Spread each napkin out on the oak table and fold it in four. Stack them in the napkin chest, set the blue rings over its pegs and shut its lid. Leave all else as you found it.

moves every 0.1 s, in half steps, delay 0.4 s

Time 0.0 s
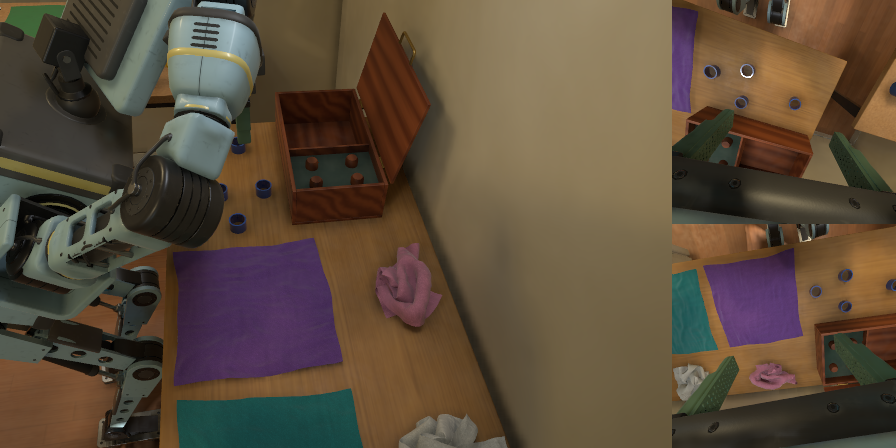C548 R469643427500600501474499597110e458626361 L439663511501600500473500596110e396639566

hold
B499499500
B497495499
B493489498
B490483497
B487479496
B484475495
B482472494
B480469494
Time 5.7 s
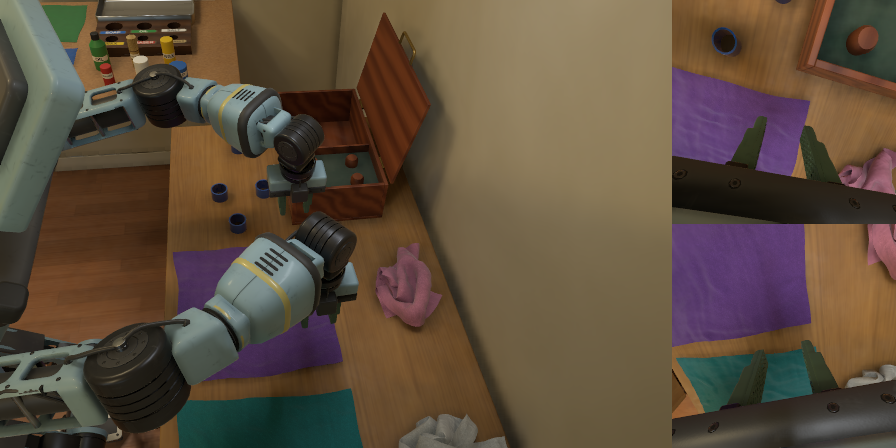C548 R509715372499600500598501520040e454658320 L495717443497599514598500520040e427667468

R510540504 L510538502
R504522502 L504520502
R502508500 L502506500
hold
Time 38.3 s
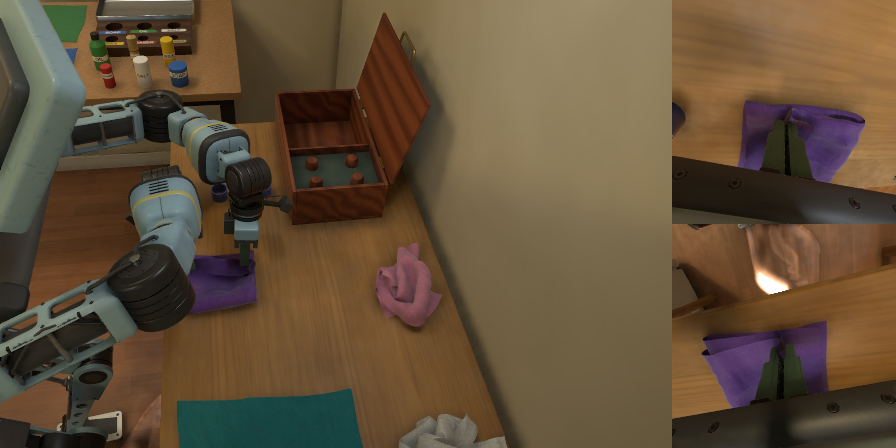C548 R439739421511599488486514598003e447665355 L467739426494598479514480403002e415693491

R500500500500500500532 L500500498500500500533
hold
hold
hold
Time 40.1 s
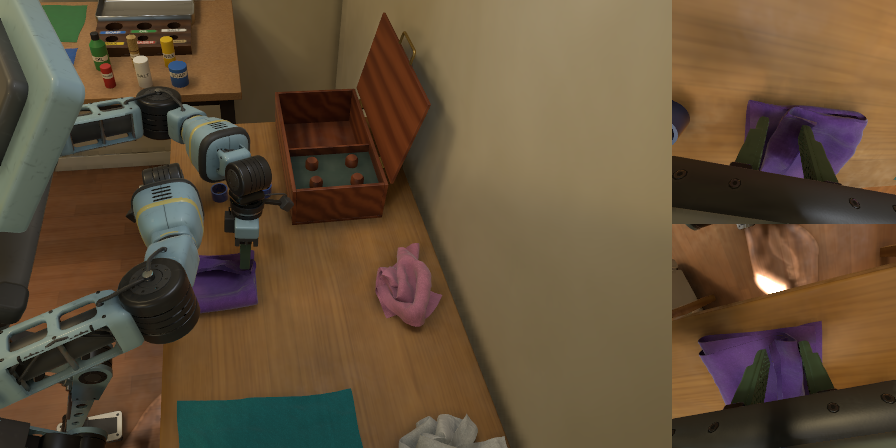C548 R439739423511599488486514598035e448673356 L467739429494598479514480403035e414692493

R497462520512500501500 L497460522514500503500
R499460512510500500500 L499458514512500503500
R500464506508500502500 L500464504510500500500
R500472502 L500472502508500500500
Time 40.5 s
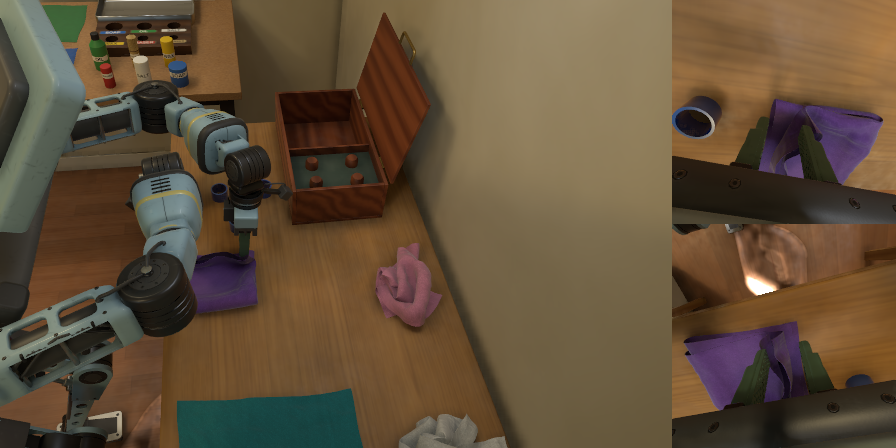C548 R438733431510599496486505599035e446672358 L465733436493599489514490402035e414688494

R500486500502500500500
L500496500
L500500500
hold
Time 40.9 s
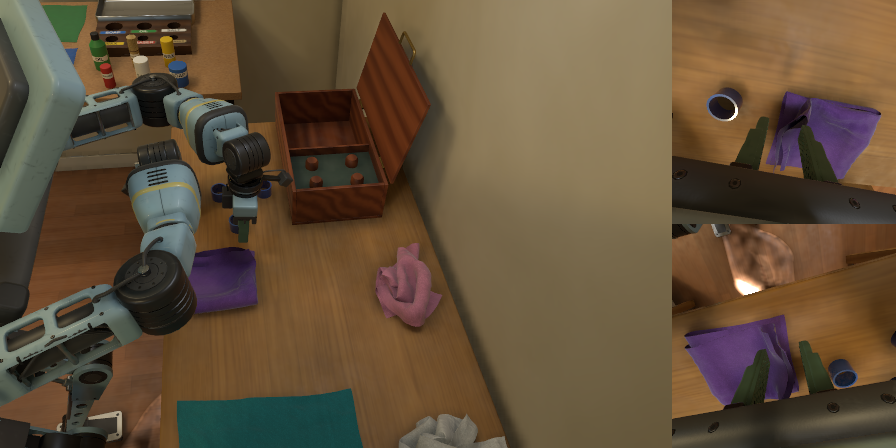C548 R437726432509600501486501599035e447669357 L465726438492600496514497401035e415683493

R500502496500500500478 L500500496500500500478
R503502486 L503502484
R505502474 L507502472
R508502464 L510502460
R508502458 L510504456
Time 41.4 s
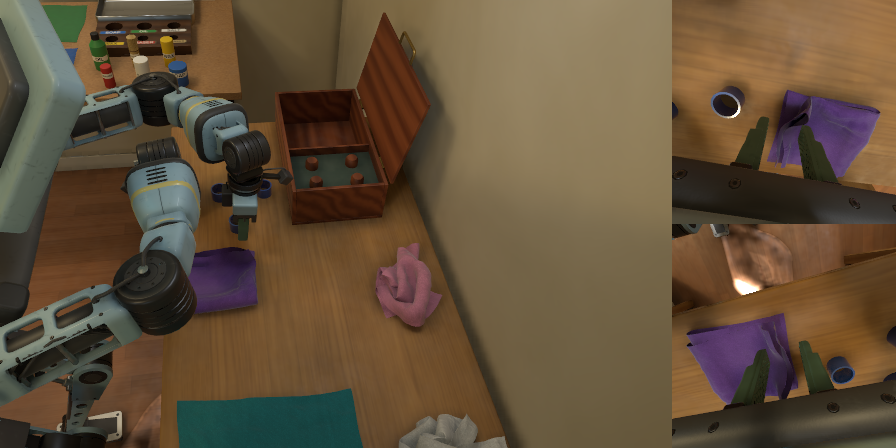C548 R437726432510600501486500599033e447669356 L465726437492600496514497401035e415683493

R508504456 L510506456
R508508460 L508506456e519496469
R508510464 L508508460
R505510470 L507510468
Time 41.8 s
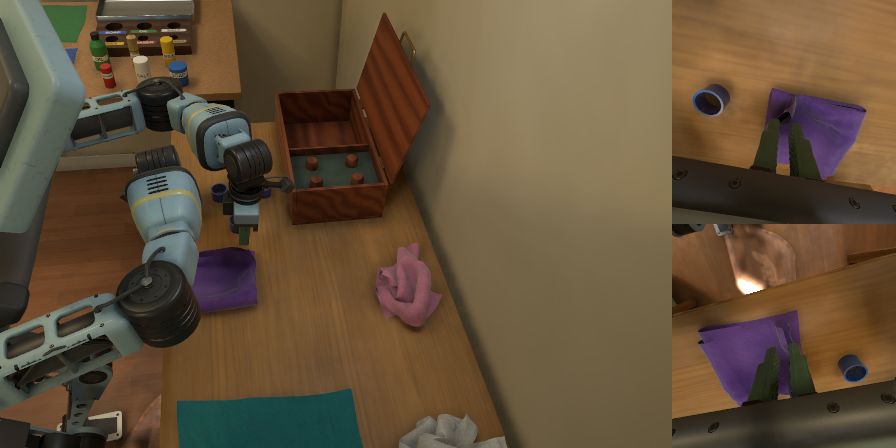C548 R439726424510600501486500599013e450668349 L467726429492600496514497401013e419683487

R503512476 L505514474
R503516480 L503516480
R503528482 L503526482
R503538484 L503538486
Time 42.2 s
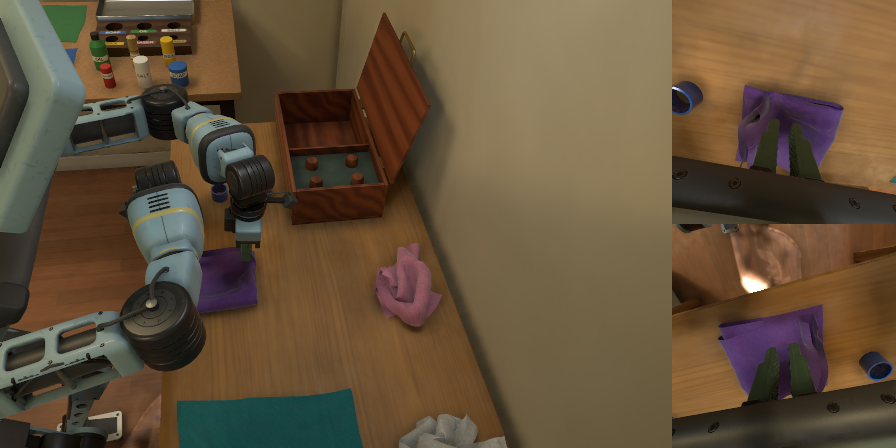C548 R440728416510600501486500599013e453669342 L469728420492600496514497401013e423683480

R502542490 L500544490
R500540500 L500540500
R497534516 L497534516
R495526530 L497526530
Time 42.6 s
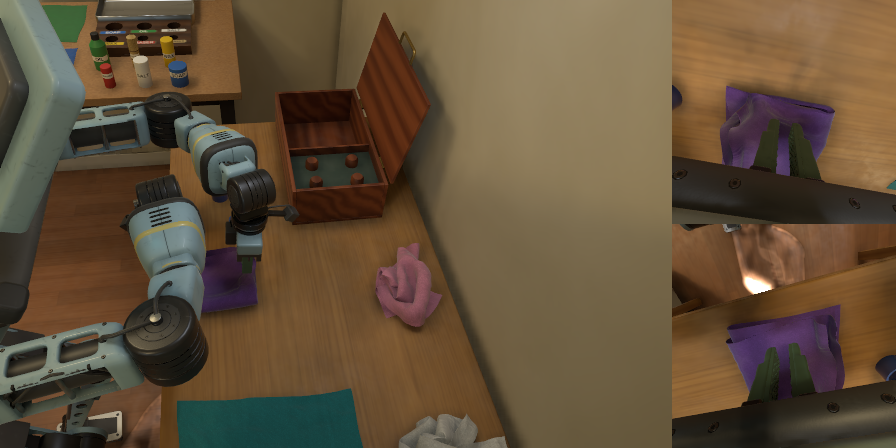C548 R441734412510600501486500599013e454672338 L470734417492600496514497401013e425687477

R494516538 L494516536
R494506538 L494508538e483496531
R492502540 L494502540
R492500544 L492500544
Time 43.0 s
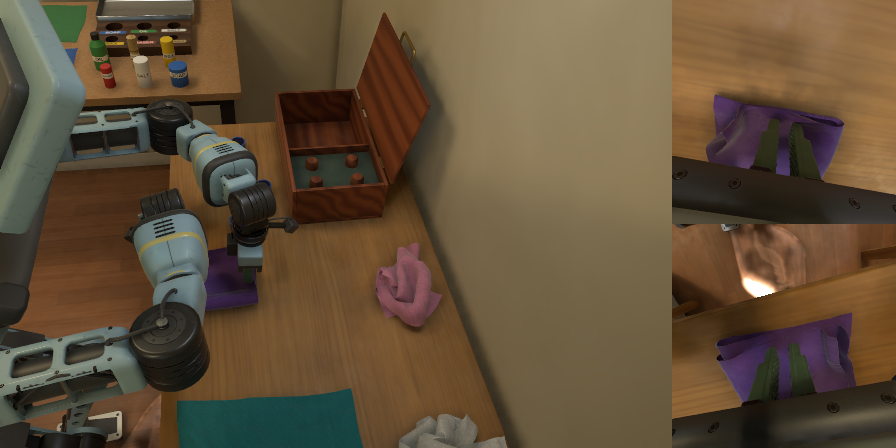C548 R440742416510600501486501599013e454677341 L469742421492600496514497401013e423691479

R492500546 L492500546
R494500544 L494498546
R494498536 L494498536
R495492528 L497494526
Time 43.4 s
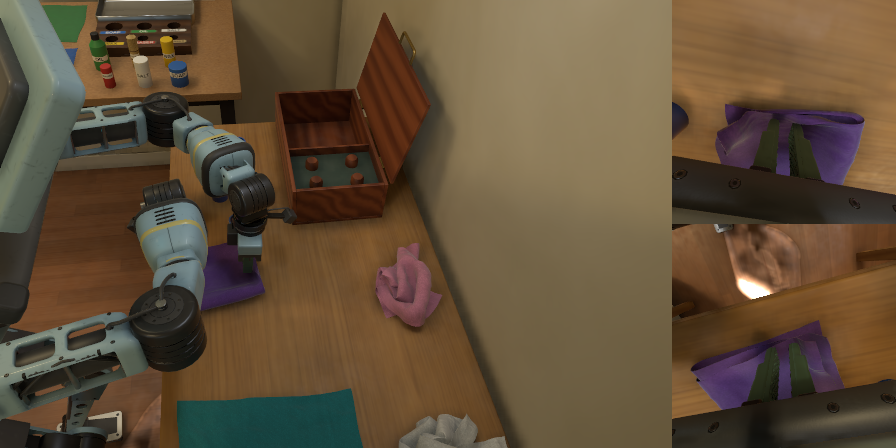C548 R439743425509600501486501599013e451678350 L468743430492600496514497401013e419690486

R497482518 L497484516
R500472508 L500472508
R500464504 L500462506
R500460502 L500460504
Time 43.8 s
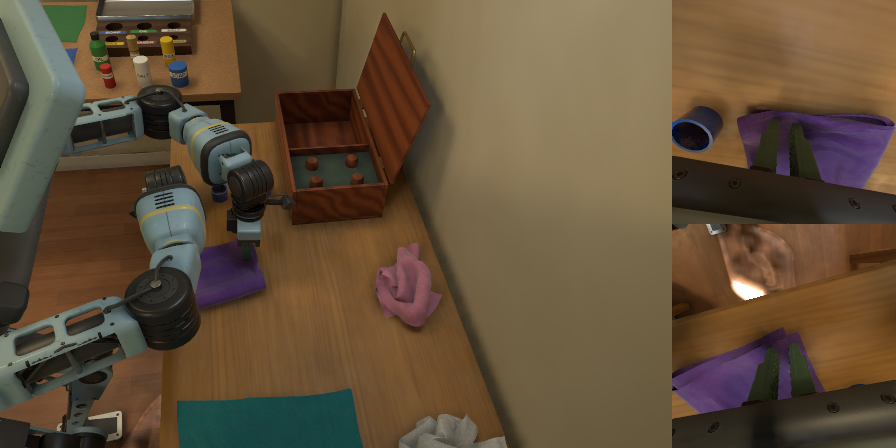C548 R438741433509600501486501599013e447679357 L467742437492600496514497401013e415690492

R500464502 L500464502
R500472500 L500472500
R500486500 L500484500
hold
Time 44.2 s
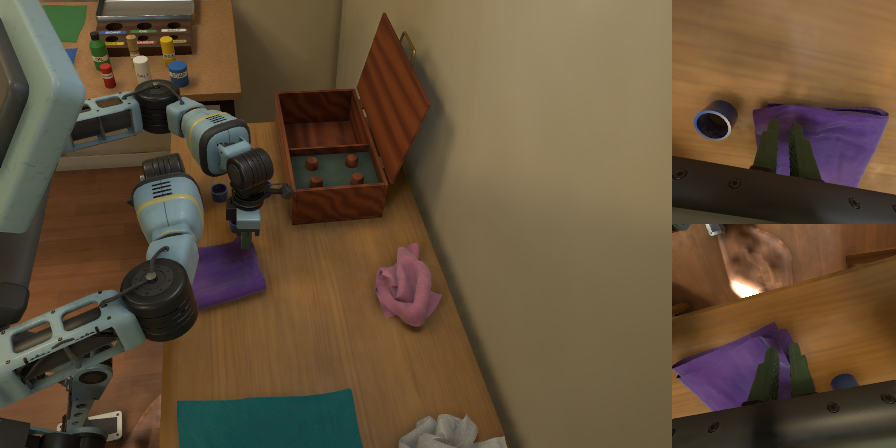C548 R438734434510600501486500599013e447675358 L467734438492600496514497401013e415687493

hold
R500498498 L500500498500500500523
R501490482 L500496494
R500480464500500502500e516480465 L502492490502498498500
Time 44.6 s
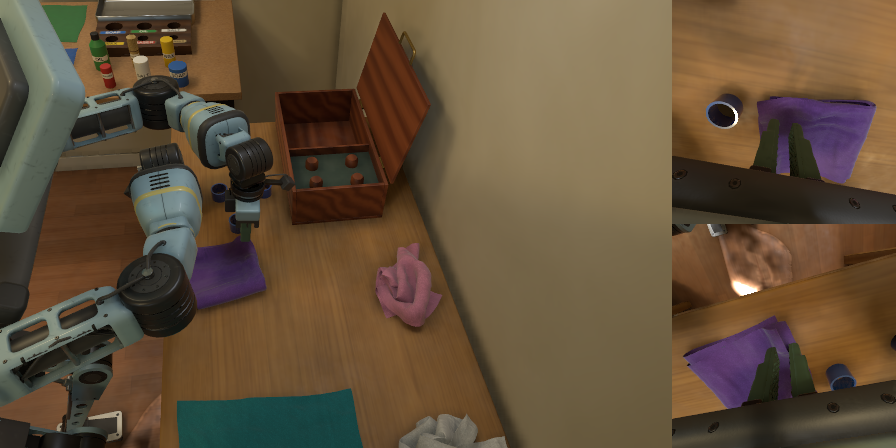C548 R438731434510600501486500599013e446673358 L466731438492600496514497401013e415685493

R500472448500500504500 L503490484502496498500e506486492
R501468438500498504500 L501488478502496498500
R503466430498498504500 L501488476502496496500
R503466426498500506500 L501490476502496496500
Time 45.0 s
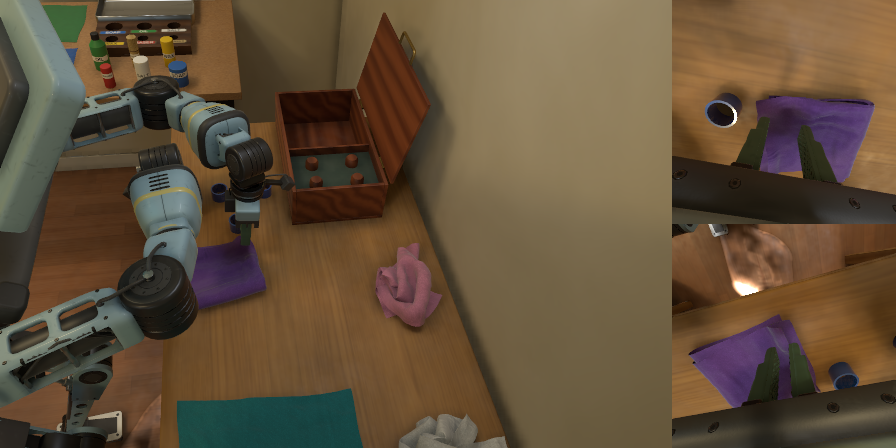C548 R438728430509600501486500599013e448671354 L467730437493600496515497401036e416685492

R505466426498500506500 L501490476502496496500
R507468426498500506500 L499492474502496496500
R509470426 L497496474502496496500
R511472426500500504500 L499496474502496496500
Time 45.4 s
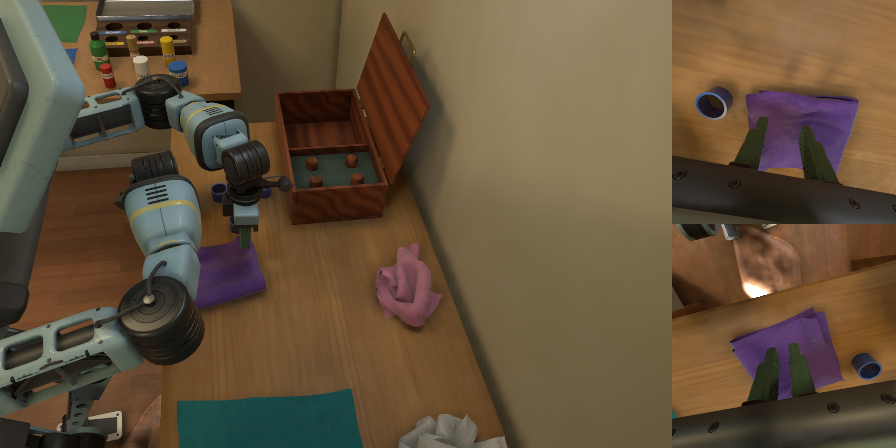C548 R438721415506600501485500599013e453667340 L467727432495600497518498402036e418682489

R513474427498498506500 L499498472502496496500
R517476427498498506500 L497498472502496496500
R519480427 L497500472502496498500
R521482427e492490422 L497502472502496500500
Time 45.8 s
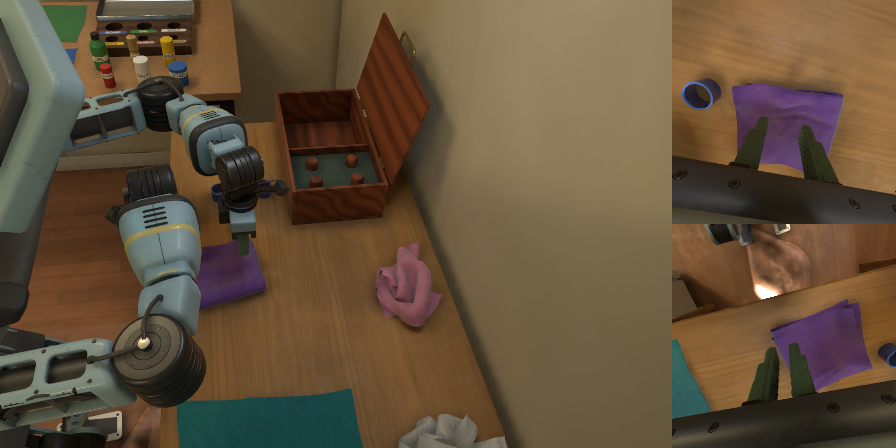C548 R440714398503600501485500599013e455665324 L467726426498600499521499402036e420682486

R521482425e488492421 L495504472502496500500
R521482425e485500427 L493506470504494500500
R523484425e482502423 L491510470504494500500
R525486425498498500500 L491514468502496500500
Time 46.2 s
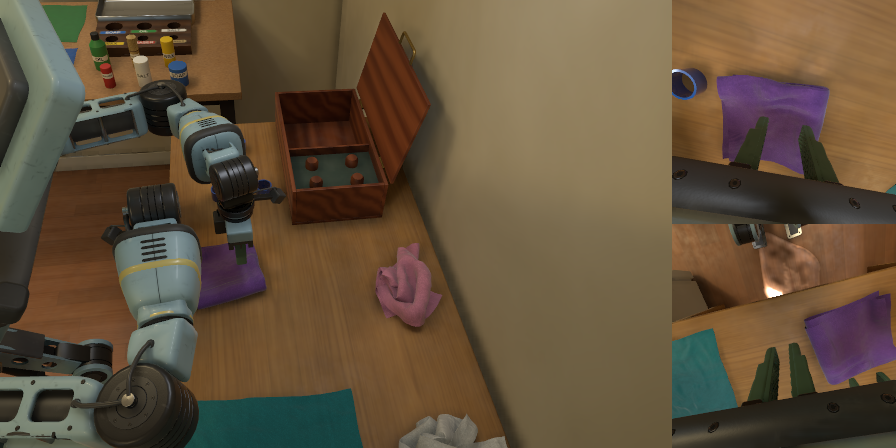C548 R444709382500600500484500599013e455664306 L466726420500600501524501403036e422681482

R527488425 L489516467502496502500
R527488427 L489516467502494502500
R525490429500500502500 L489518469502496500500
R525494439 L489516471502496500500
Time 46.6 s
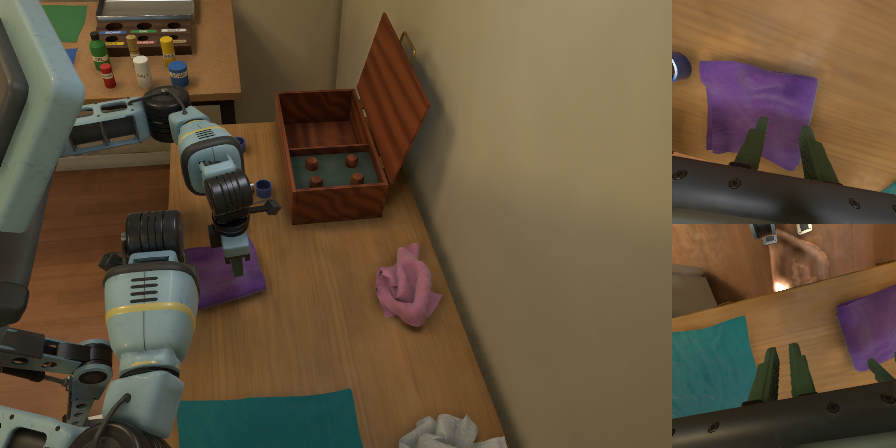C548 R449705363500600500483500599013e450664290 L464728412500600503528503404036e425682477

R522496451 L491514478
R516496465 L495510484502498500500
R509498480 Le504492490
Re496496496 L500502498
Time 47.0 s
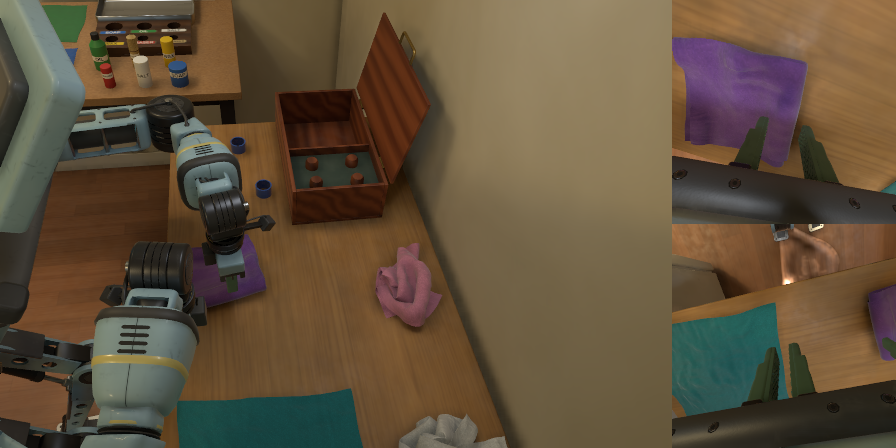C548 R454704349499600500483500599013e444667276 L462732406499600505531505405036e427684471

hold
R500500502500498500500
hold
R500500500
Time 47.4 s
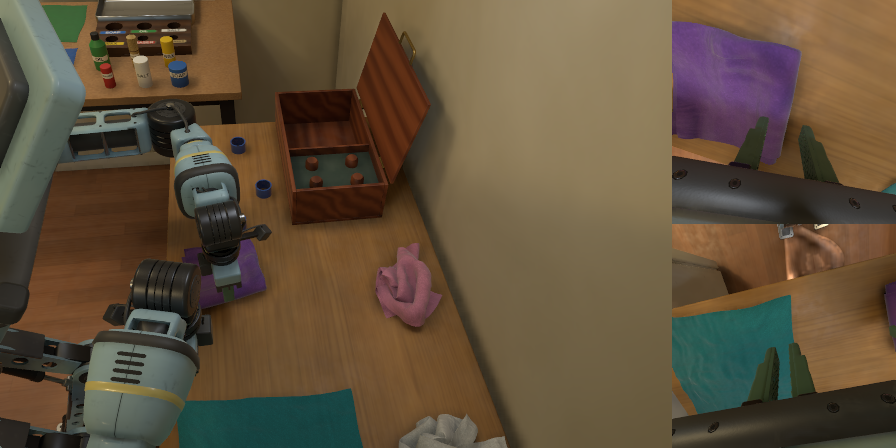C548 R456703344500600500483500599013e442667272 L461733404499600506532506405036e428684470

L500502500
L498514502
L498528504
L498536504
L498536504
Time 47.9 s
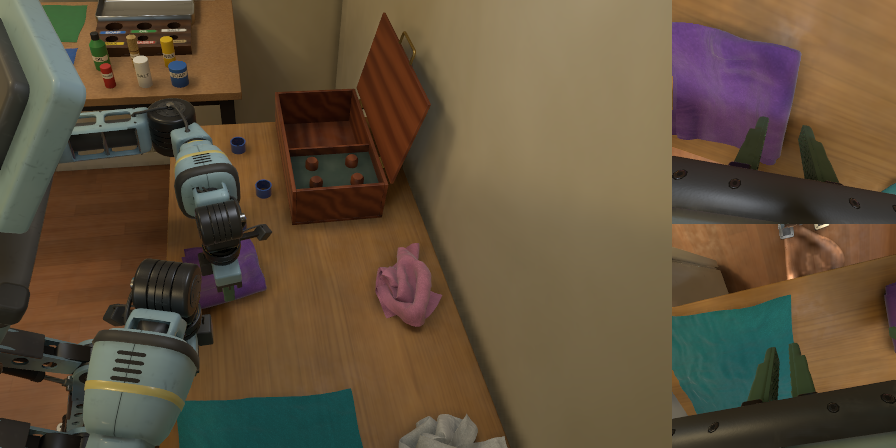C548 R456703344500600500482500598013e442667272 L461733404499600505532506405036e428684470

L500534504
L500532504
L498520504
hold
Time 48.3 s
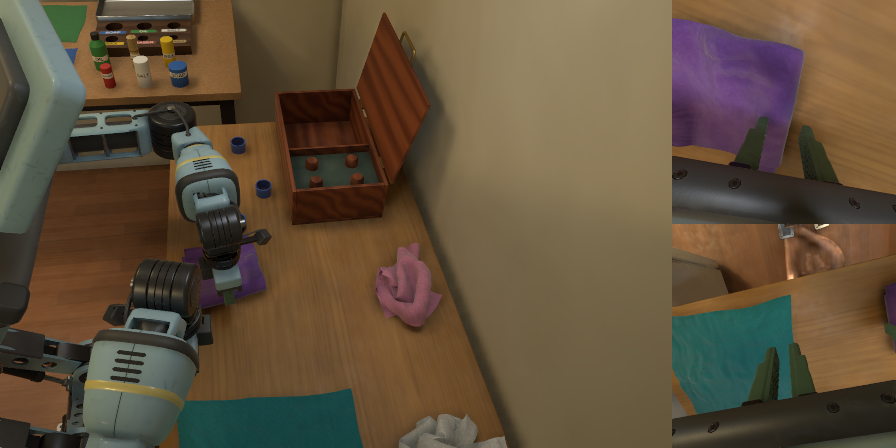C548 R456703344500600500482500598013e442667272 L461739405499600506532506405036e427688471

L500502500
hold
hold
L500504500
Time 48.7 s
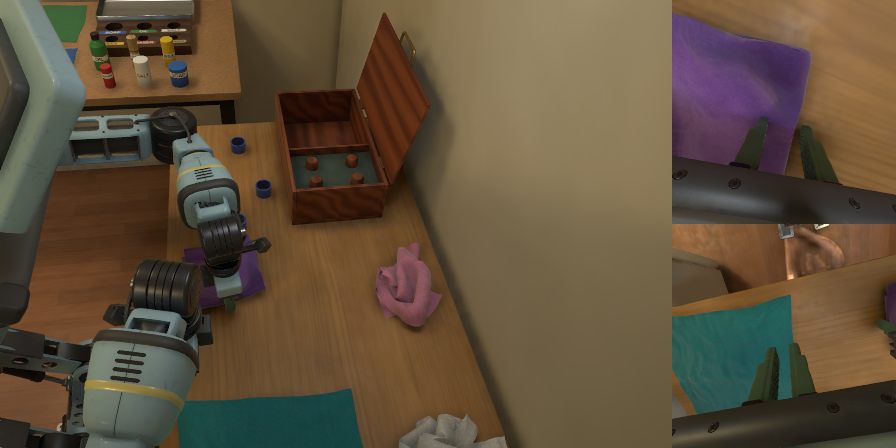C548 R456703344500600500482500598013e442667272 L461745406499600505532505405036e427690471

L500506500
L500508500
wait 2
L498506506500500502494
L498506510
L495504514
L495504514502500500494
L495504512
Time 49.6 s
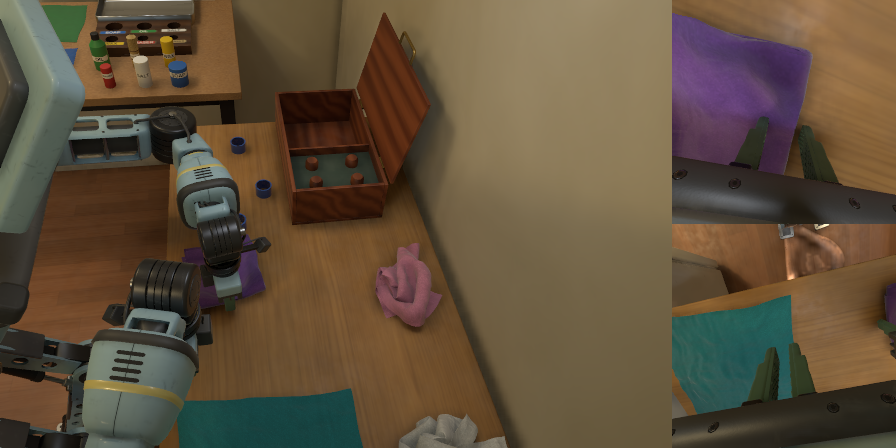C548 R456703344500600500482500598013e442667272 L461745406499600505532505405030e427690472

L496506510500500500494
hold
L500506504500500500494
L500506502
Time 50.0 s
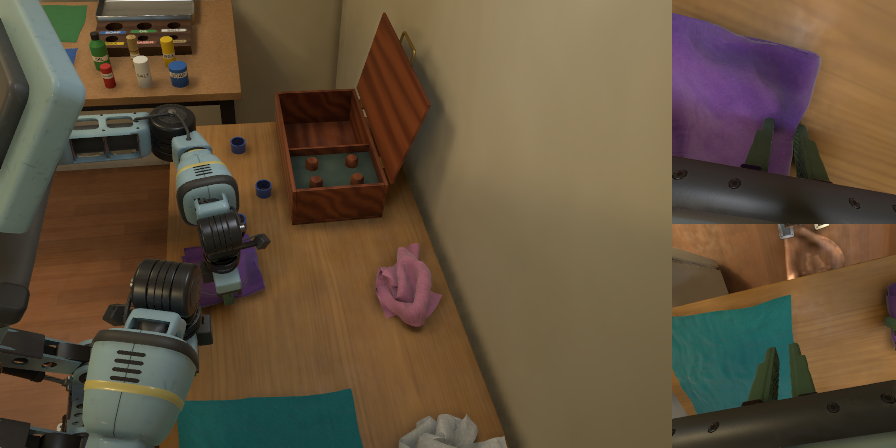C548 R456703344500600500482500598013e442667272 L460745408499600506532506405019e426690474

L498506502500500502495
hold
L500506502
hold
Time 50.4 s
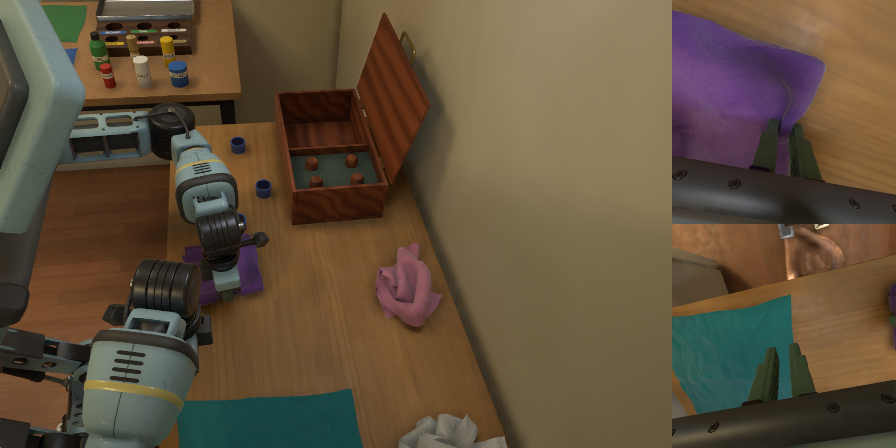C548 R456703344500600500482500598013e442667272 L460744409499600505532505405012e425690474

L500506502500500500494
L498506504500500500494
L498504506500500500494
hold
hold
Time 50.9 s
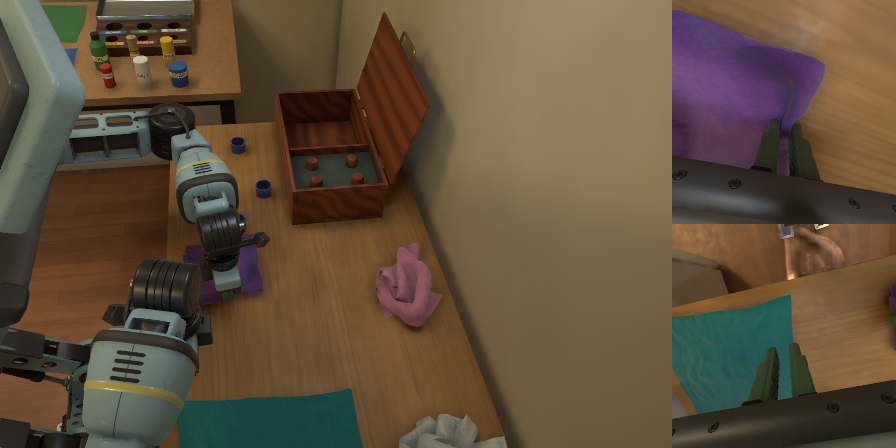C548 R456703344500600500482500598013e442667272 L460744409499600505532505405011e425690474

hold
hold
hold
L500490504
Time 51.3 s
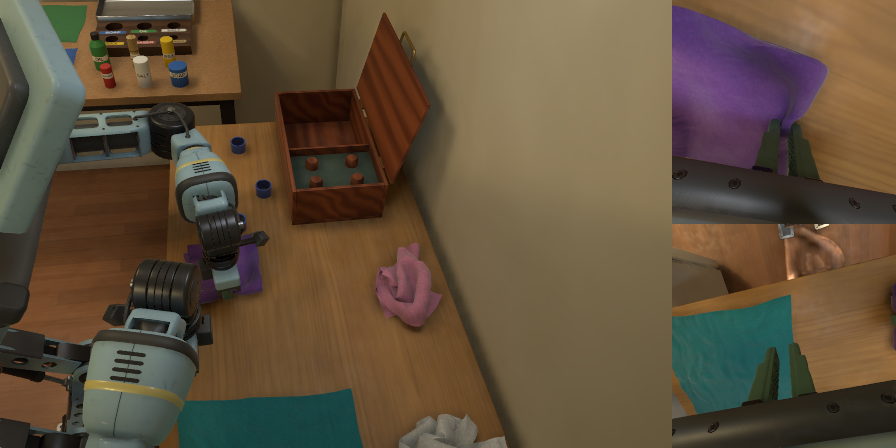C548 R456703344500600500482500598013e442667272 L459744409499600505532505405011e425690475

L500472508
L501456512
L499446514e498466510
L499440516e495462514
L501436518e495464512
L501438520
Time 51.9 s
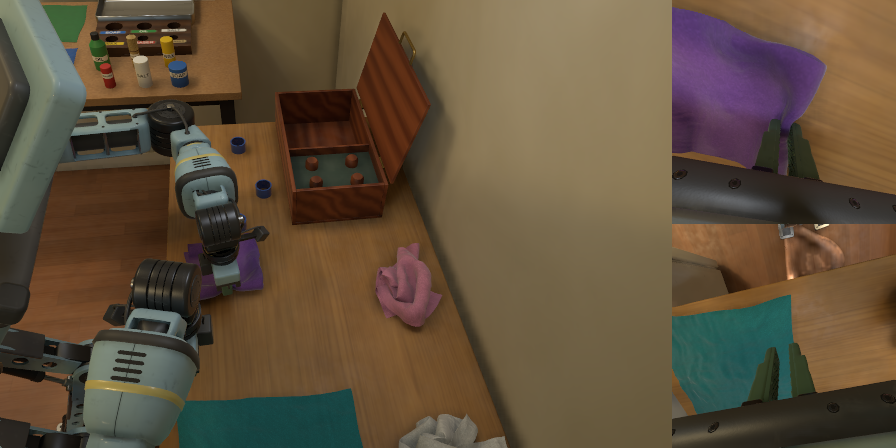C548 R456703344499600500482500598013e442667272 L460739411499600505532505405011e425688476

L501438522498504500500
L501440522496504500500
L501440524496504500500e487458519
L501440526498504500500e483446521
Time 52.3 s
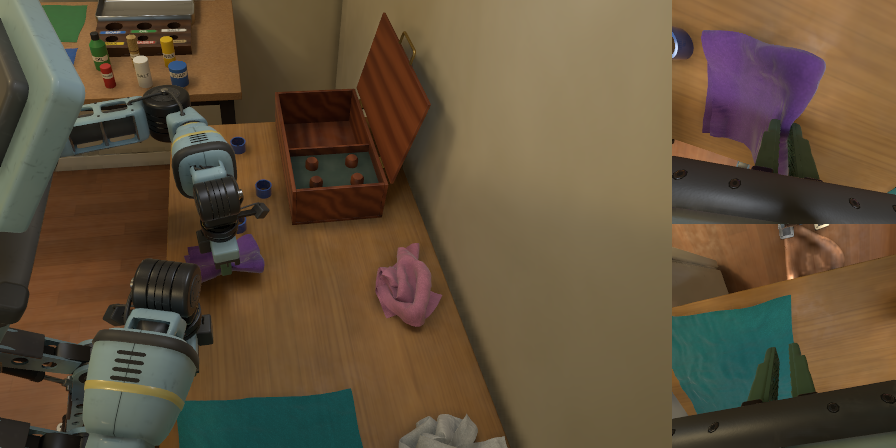C548 R456703344500600500482500598013e442667272 L460725415499600505532505405011e424680479

L503440528498504500500e483456519
L503442528496504500500e485470517
L505444530496504498500e481462517
L505444530e477452517
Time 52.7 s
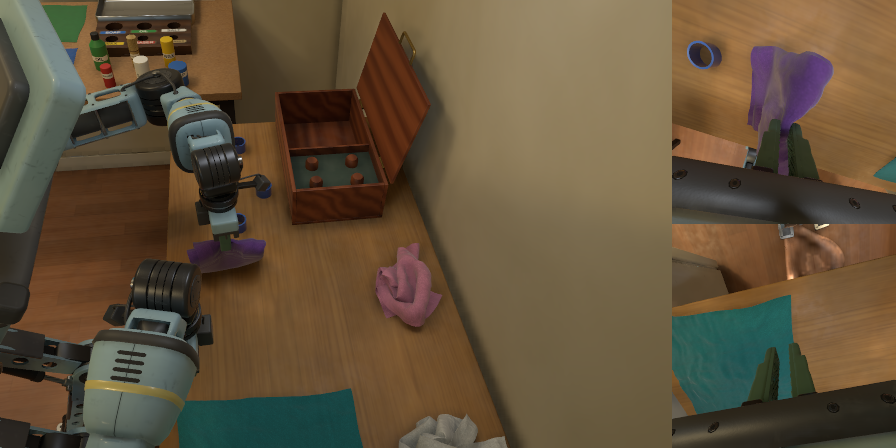C548 R456703344499600500482500598013e442667272 L460712420500600502529503404011e421671484

L507444532502502498500e479458513
L509444532502502496500e478450509
L510446535502502496500e478456509
L512446537500502496500e482468507
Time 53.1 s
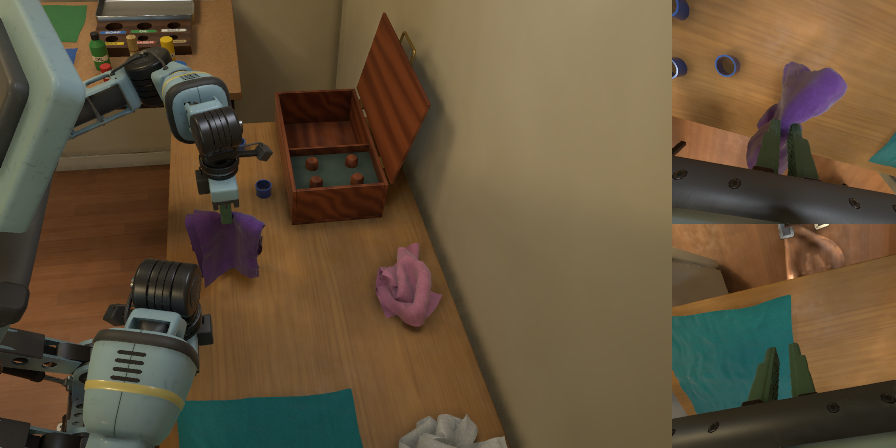C548 R456703344499600500482500598013e442667272 L460699427501600500526500403010e417662488

L514448537500502496500
L514454535502502496500
L513458533502502496500
L511466527
